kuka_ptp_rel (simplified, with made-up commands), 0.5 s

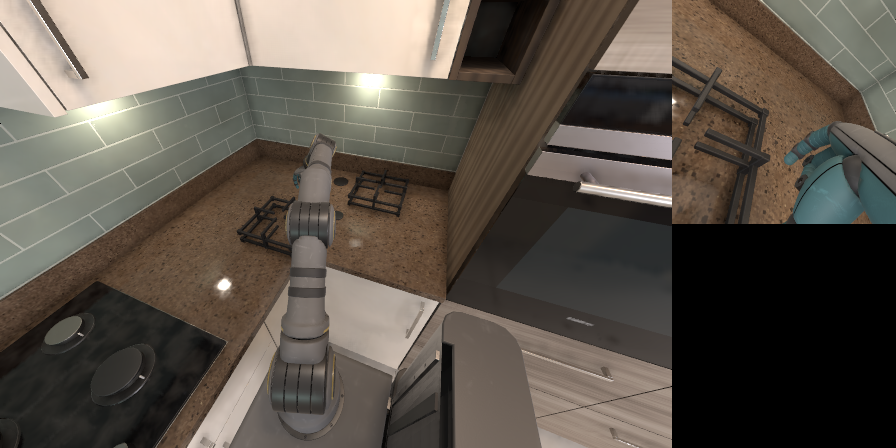R joints 72 44 2 50 27 63 -54, 322 -520 149, -3 2 -100, 91 -42 -3, 46, tips 13 -1 102, 13 79 103, 5 37 62. Torso joints 552. Base. Head -69 43. Camera -32 80 620, 26 -68 -68, -94 -35 0

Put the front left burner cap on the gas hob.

PTP_REL {A1 5.91, A2 5.10, A3 -2.57, A4 3.17, A5 2.83, A6 -10.87, A7 1.64}
